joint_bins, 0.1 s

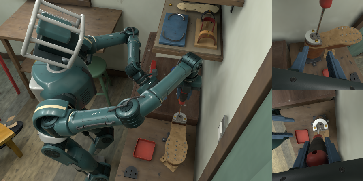R joints 111 8 -93 50 -73 101 -38, 564 -58 378, 0 4 -100, 99 -14 -1, 32. L joints 82 34 -83 124 -141 66 64, 479 -11 281, 67 -47 -57, -56 -83 1, 41. Torso joints 390. Base. Camera 367 -731 1186, -1 65 -76, 100 2 0

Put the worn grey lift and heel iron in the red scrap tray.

131 128 120 128 133 123 171 0 128 128 128 128 128 128 128 96 128 128 128 128
